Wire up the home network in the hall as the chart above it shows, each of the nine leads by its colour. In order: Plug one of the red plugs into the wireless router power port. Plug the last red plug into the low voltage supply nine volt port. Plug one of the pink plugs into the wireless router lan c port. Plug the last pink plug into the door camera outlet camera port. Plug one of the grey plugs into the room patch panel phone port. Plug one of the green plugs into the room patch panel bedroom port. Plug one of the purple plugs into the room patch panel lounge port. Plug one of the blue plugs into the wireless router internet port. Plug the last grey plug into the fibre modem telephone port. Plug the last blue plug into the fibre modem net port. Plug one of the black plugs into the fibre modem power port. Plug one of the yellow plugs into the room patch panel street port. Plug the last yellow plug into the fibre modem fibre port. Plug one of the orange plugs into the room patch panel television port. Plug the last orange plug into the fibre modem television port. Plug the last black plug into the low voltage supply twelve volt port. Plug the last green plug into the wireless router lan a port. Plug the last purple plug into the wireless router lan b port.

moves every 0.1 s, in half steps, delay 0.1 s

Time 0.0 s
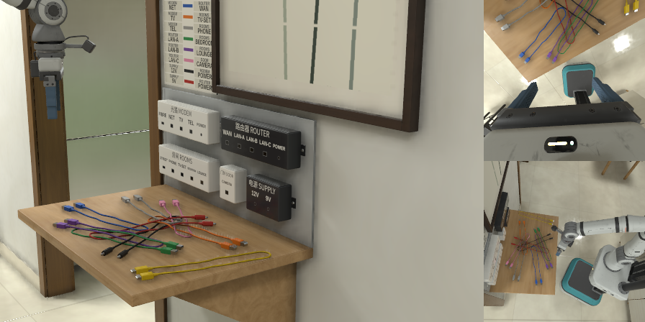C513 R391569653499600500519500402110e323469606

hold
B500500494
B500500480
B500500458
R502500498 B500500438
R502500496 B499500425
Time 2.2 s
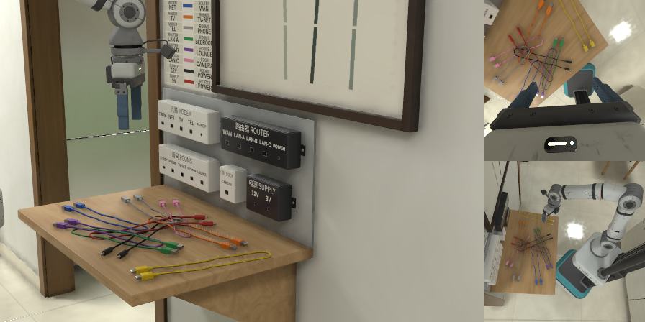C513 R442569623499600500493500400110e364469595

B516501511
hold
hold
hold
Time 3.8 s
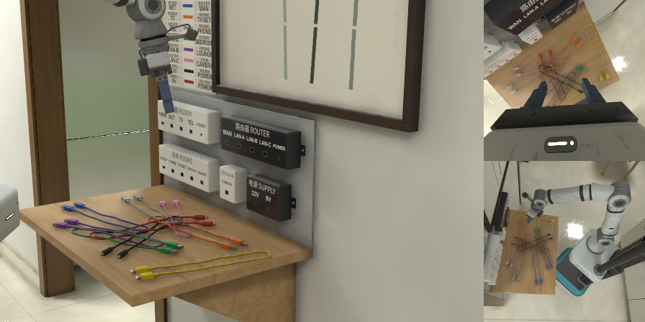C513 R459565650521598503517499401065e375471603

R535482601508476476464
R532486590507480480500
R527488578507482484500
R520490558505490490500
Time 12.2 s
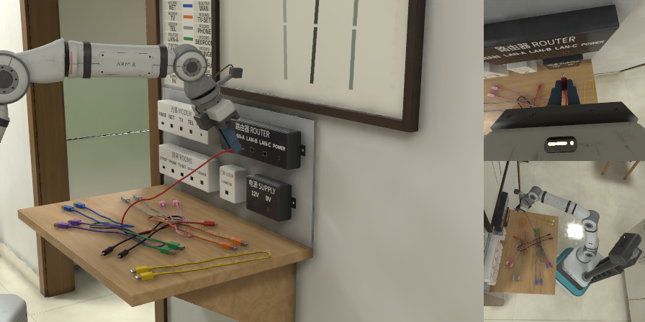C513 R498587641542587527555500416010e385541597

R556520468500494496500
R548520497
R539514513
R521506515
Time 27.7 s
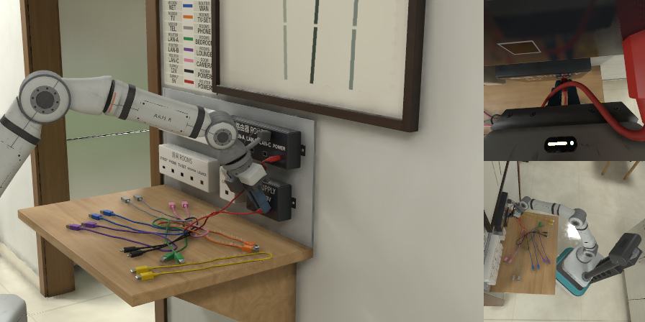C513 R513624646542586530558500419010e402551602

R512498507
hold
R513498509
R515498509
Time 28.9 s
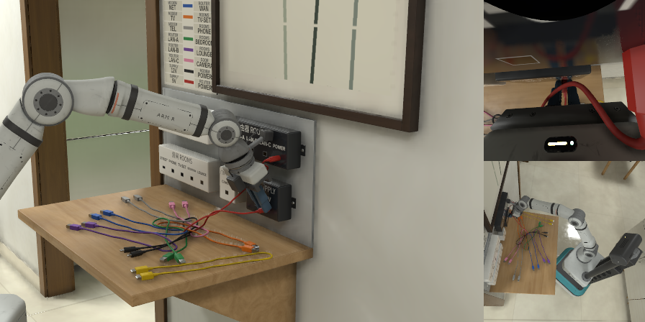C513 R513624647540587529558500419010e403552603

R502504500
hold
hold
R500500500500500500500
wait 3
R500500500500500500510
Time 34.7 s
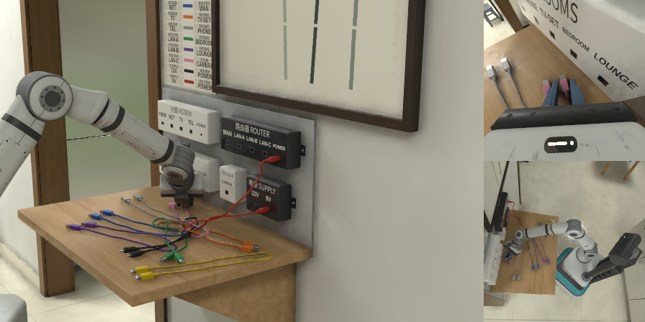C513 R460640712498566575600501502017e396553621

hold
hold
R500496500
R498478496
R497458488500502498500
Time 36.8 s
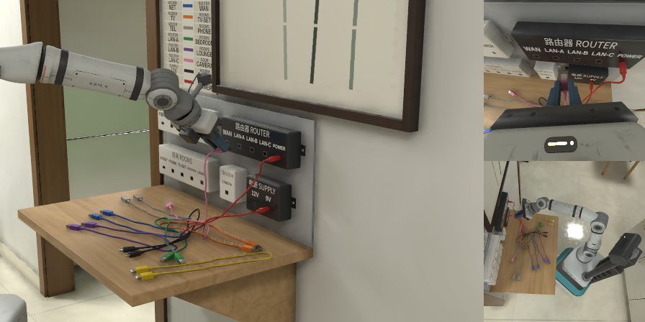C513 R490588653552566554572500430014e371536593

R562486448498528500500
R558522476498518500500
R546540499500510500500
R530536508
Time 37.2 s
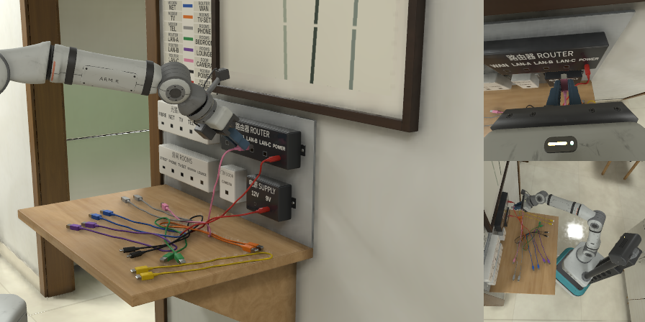C513 R502587644560567543559500419014e376537593

R513522509
hold
hold
hold
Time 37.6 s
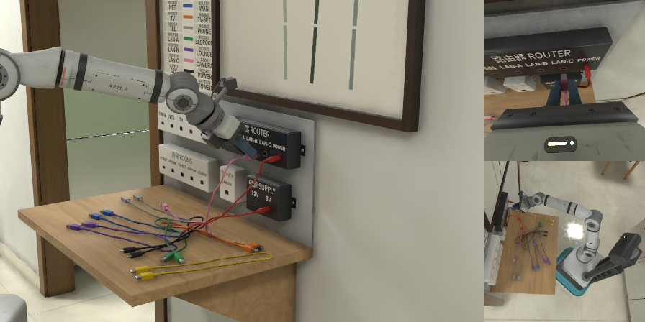C513 R505591645561566543558500418014e380539595

R500500500
R504500502
R508498505498498502500
R510500507
R511500509
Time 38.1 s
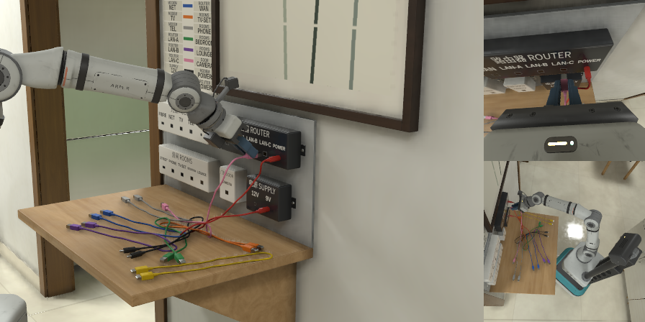C513 R506590646560567543558500419014e381539595

R509500509
R510498507
R508498505
R508500505
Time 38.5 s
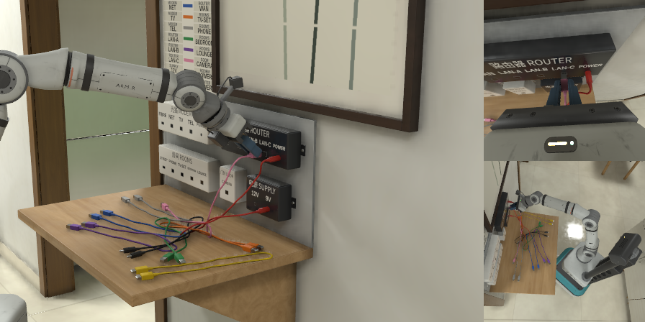C513 R508590647560567543558500419014e384540596

R508500507
R510498507
R511498509
R511498509
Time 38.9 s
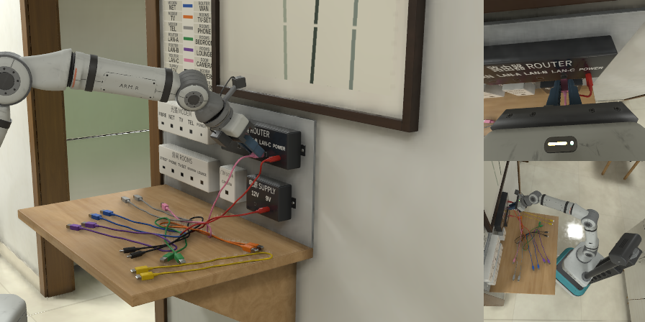C513 R509591648560568543558500419014e385541597

R511498509
R515498511
R517498513
R519500515
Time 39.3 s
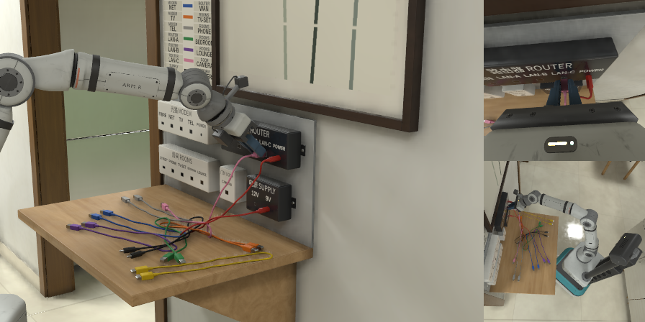C513 R510590649559569542558500419014e387542597

R521500515
R523500516
R523500518
R504502502500500498500
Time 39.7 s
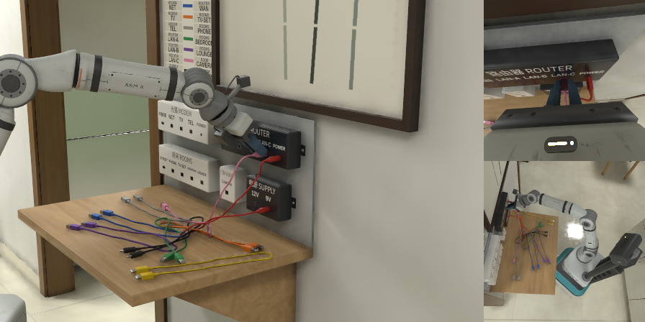C513 R511590649558569542559500419014e388542598

hold
hold
hold
hold
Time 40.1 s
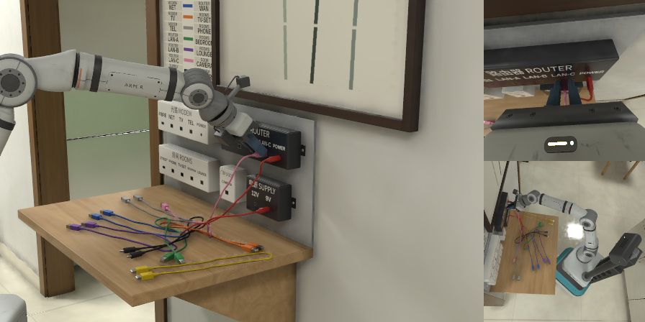C513 R511591649559569543559500419014e388542597

hold
R502498502502502496500
R500498500
hold
hold
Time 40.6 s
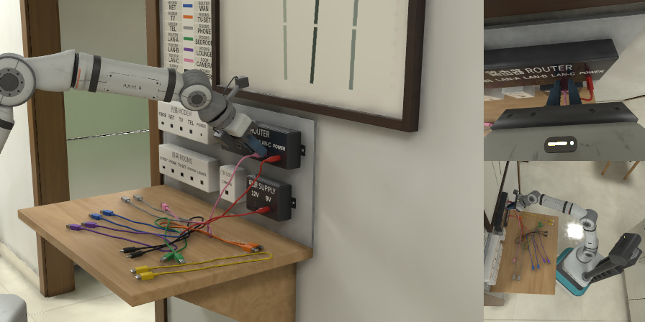C513 R511591649560568543558500419014e387542597

R498498500500500500510
R498498500500500500509
hold
hold
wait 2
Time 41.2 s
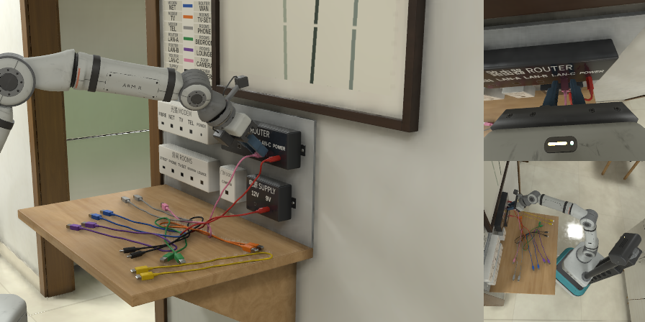C513 R511590649560568543558500418023e387542597

R487486489
R471470480500498500500
R454454471500496500500
R446458474498490502500
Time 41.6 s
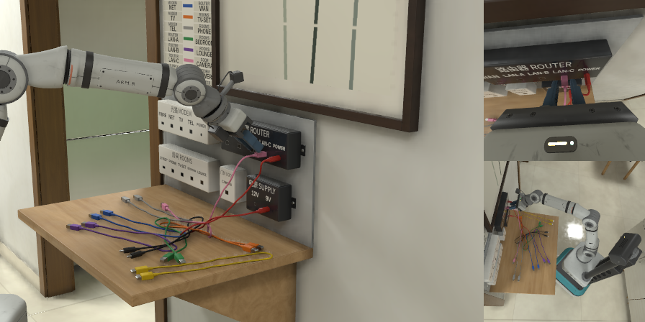C513 R507586647560568543559500419023e384540596

R438478502498478504500
R431504537496464506500
R431528565494454506500
R433544576492450505500
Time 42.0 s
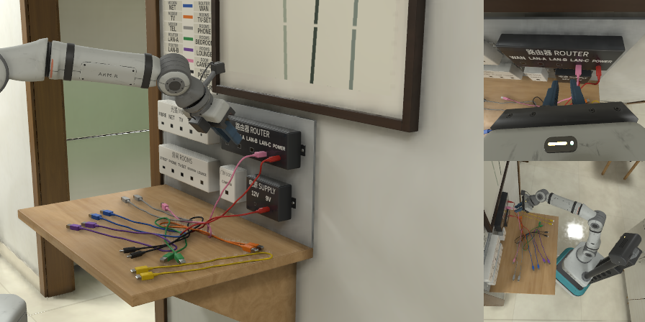C513 R493583649549570552573500431023e375537593

R436558578492450505500
R438564578492452505500
R439564576492452505500
R438562578492450503500
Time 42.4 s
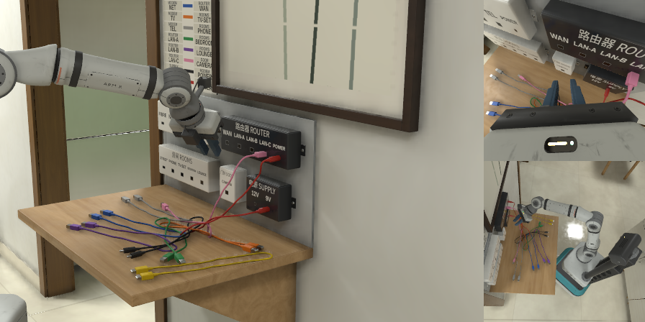C513 R480595665527575561592499461023e378538596

R436558578490450503500
R433556578490448501500
R429548577490446501500
R429546575490446501500
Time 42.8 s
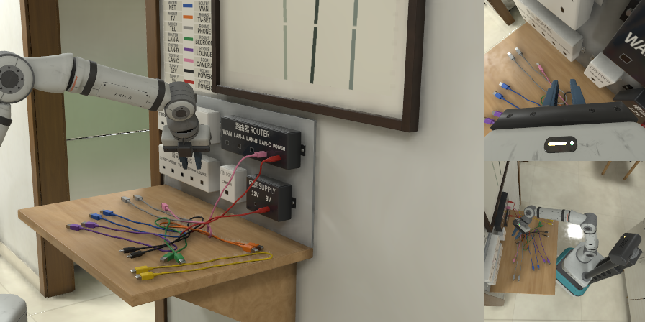C513 R466607681503579561600499497023e383541603

R429550569490450499500
R436558562492454497500
R450558555492460497500
R470554550494466500500
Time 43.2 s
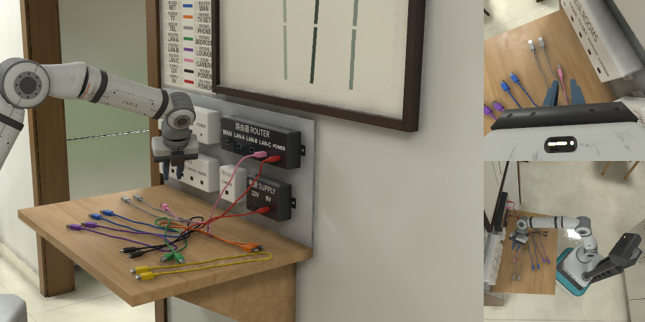C513 R452618695483583553595499532023e388545612

R485546539496478500500
R494538528498490500500
R497520516
hold
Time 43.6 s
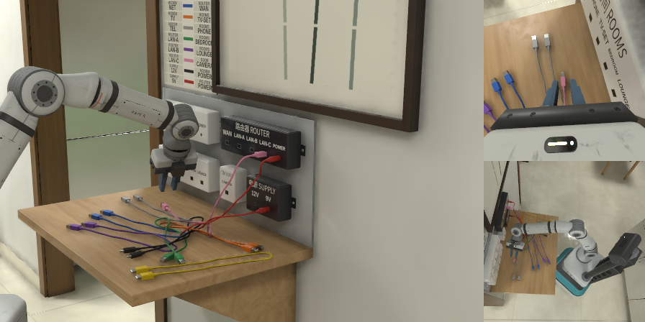C513 R449627703476585547590500545023e392550620

hold
hold
R496514504
R489526509500498500500
R489536511
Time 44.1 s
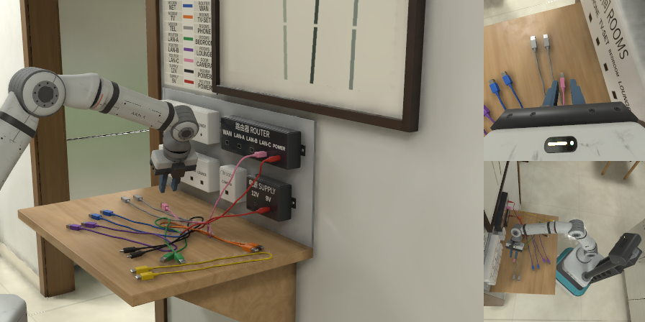C513 R449628703477585548590500544023e393551621

R491534507
R494528504
R498522504
R502512502
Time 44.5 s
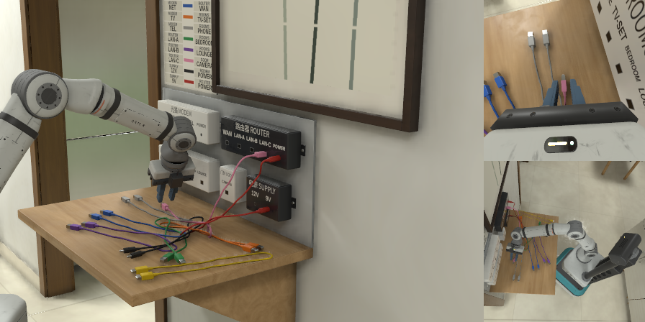C513 R447635705476585547589500545023e394552622

R506504502
R508496503
R510494505
R510492505
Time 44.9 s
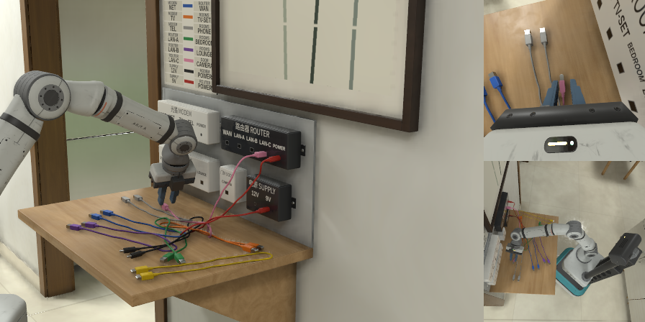C513 R448637706476585547589500545023e395553623

R510492505
R510494505
R508496505
R504494498
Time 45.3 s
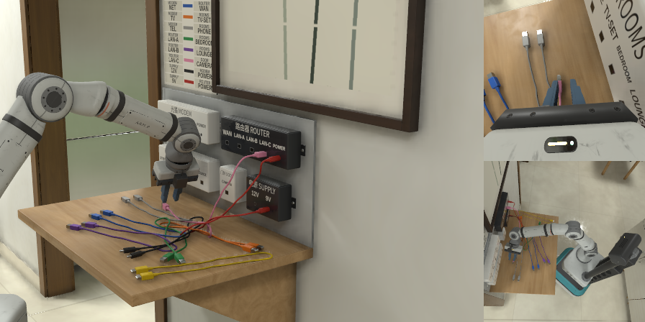C513 R450636707476585547589500545023e396554624

R499494492
R497494488
R499496490
hold
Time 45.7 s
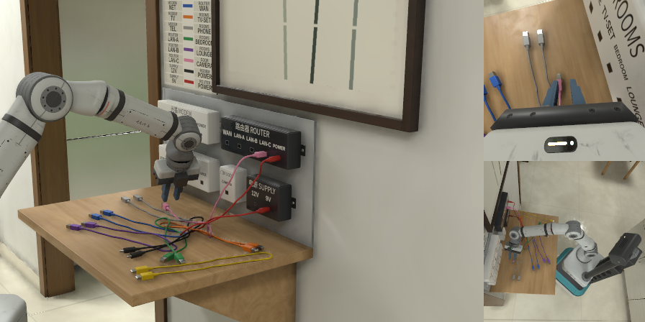C513 R450635706476585547589500545023e396554623

hold
hold
R494500504500502500506
R487500507
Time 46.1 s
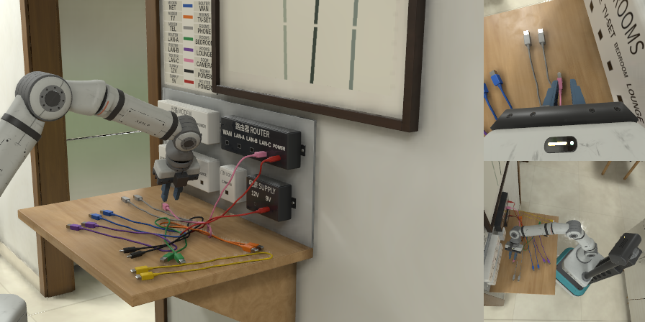C513 R450634705476585547589500545023e396553623

R485500507
R490504505
R494512504
R498518502
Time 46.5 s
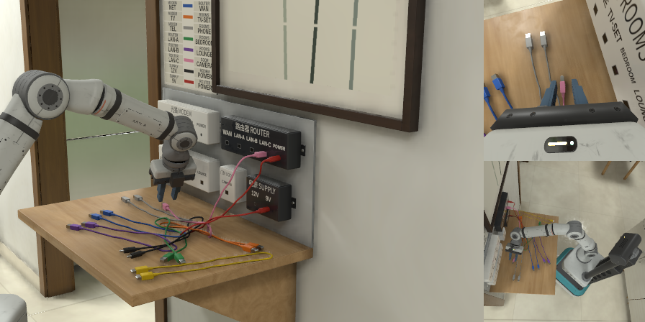C513 R448635706477585548590500544029e394553623

R500518500
R500514500
R502508502
R506502502
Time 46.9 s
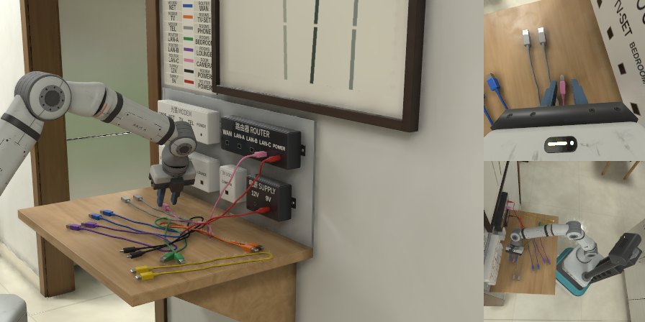C513 R448638706476585548590500544029e395554624

R508496503
R508494503
R508492505
R508494505
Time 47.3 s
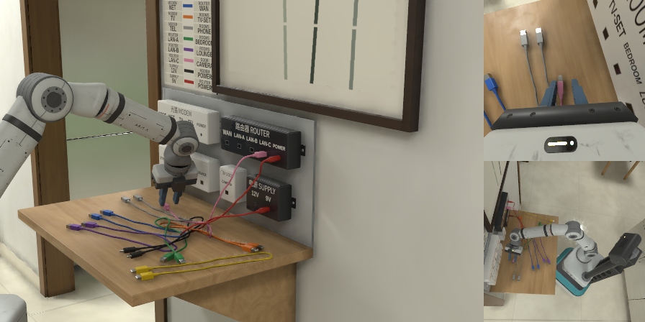C513 R449638707477585547590500544029e396554624

R508494505
R508496505
R508496505
R506498502
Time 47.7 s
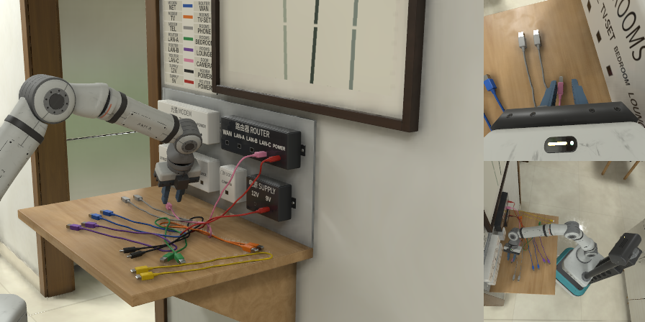C513 R451637708476585547590500544029e397555625

hold
R502500500
hold
hold
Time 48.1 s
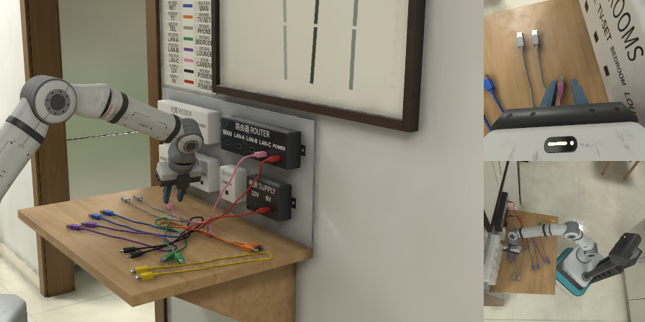C513 R452637708477585547590500544029e397556625

hold
R502498500
R504496502
R504496502
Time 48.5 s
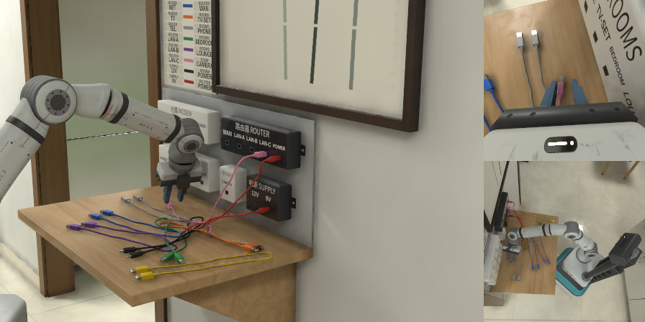C513 R452637708477585548590500544029e397556625

R506496502
R506498502
R508498503
R508498503
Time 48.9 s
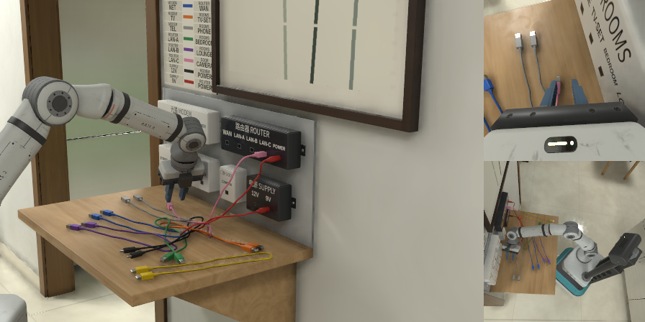C513 R453636709477585548590500544029e398557626

R508498503
R506500502
hold
hold
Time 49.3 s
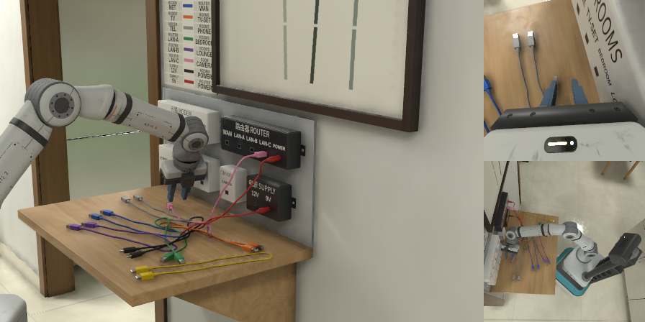C513 R455636709477585547590500544029e399558626

R500500500
R496500498
R492500497
R488498497
R488500497
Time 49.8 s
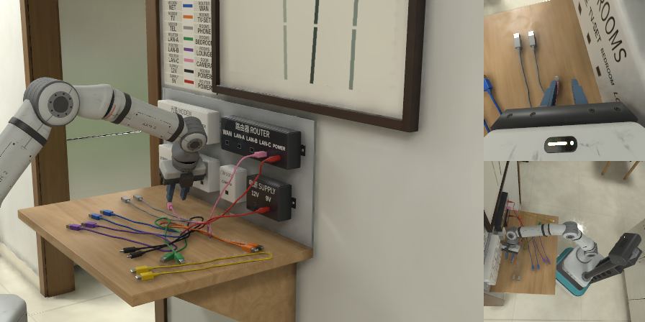C513 R454636709477585548590500544029e399557626

R490502497
R492502499
R496502500
R498502500
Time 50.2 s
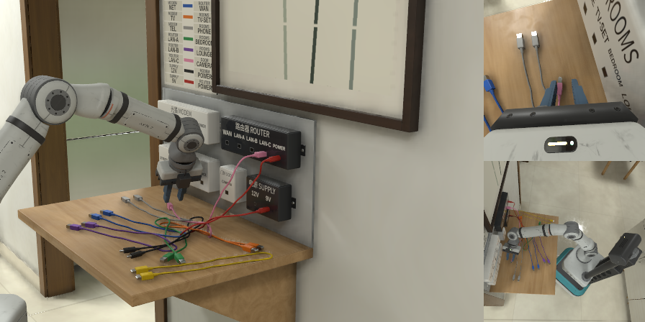C513 R452636709477585548590500544029e397556625

R500504500
R500504500
hold
R500502500
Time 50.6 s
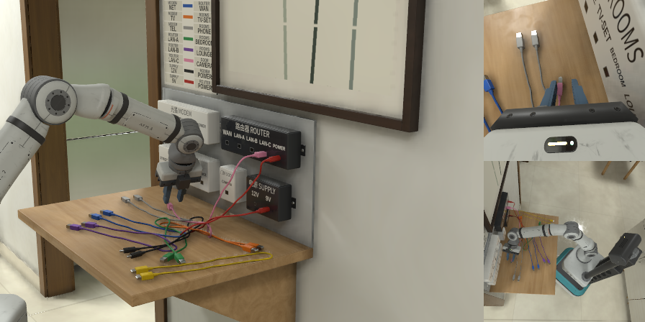C513 R452637709477585548590500544029e397556625

hold
R500504500
R500500500
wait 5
R498500500
R494500498
R492500497
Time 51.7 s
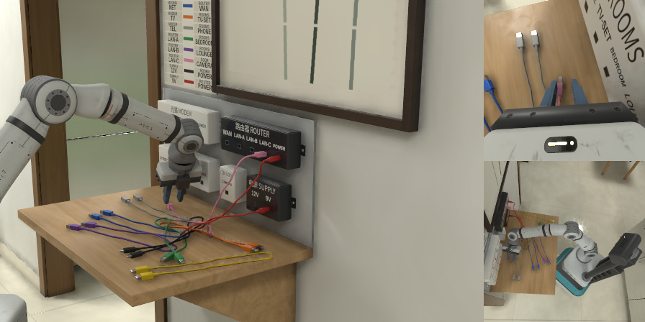C513 R452637709477585548590500544029e397556625

R492500497
R492500497
R490502497
R490502497
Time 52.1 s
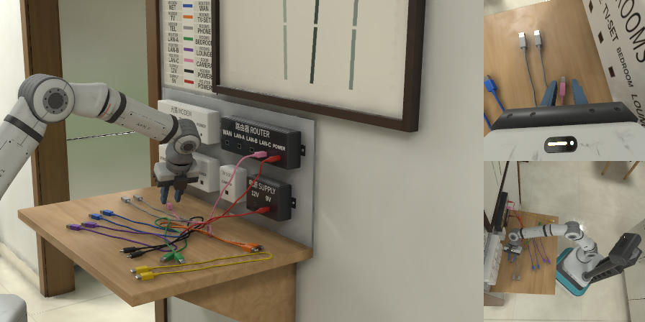C513 R450637708477585548590500544029e396555625

R490502495
R490500495
R490498495
R490494497
